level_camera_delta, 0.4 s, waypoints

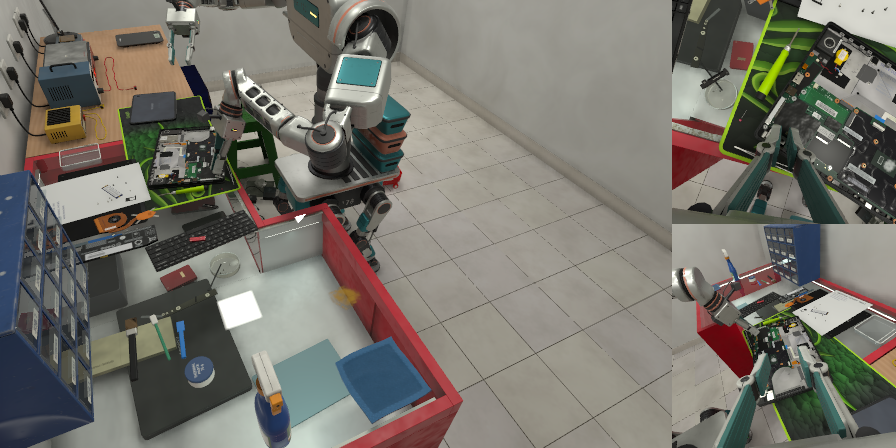R -498 547 1379, 5 50 -86, -100 0 -6, 42. L -346 754 1061, -33 92 -20, -53 0 85, 10. Camera 1595, 2 68 73, 100 -3 0

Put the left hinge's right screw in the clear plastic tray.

R500500500499499500500 L500504500499500501500
